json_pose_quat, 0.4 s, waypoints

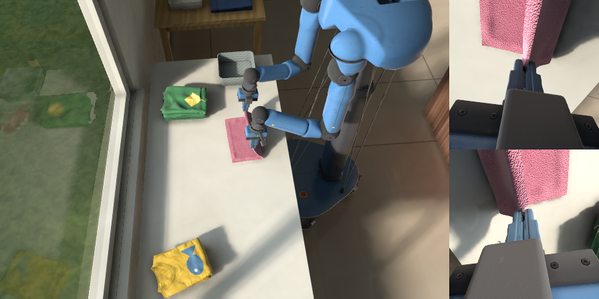R 401 -77 105, 13 0 -99, 99 0 13, 4. L 402 155 104, 13 0 -99, -99 0 -13, 6. Base. Camera 602 1234 1676, -3 -56 -83, -99 13 -5
{"right": {"position": [0.401, -0.077, 0.105], "rotation": [0.046, 0.704, 0.707, 0.049], "gripper": 0.004}, "left": {"position": [0.402, 0.155, 0.104], "rotation": [0.046, -0.704, 0.707, -0.048], "gripper": 0.006}, "base": [0.000, 0.000, 0.000]}

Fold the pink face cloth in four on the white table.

{"right": {"position": [0.443, -0.079, 0.086], "rotation": [0.012, 0.705, 0.709, 0.013], "gripper": 0.000}, "left": {"position": [0.443, 0.157, 0.084], "rotation": [0.014, -0.708, 0.706, -0.015], "gripper": 0.007}}
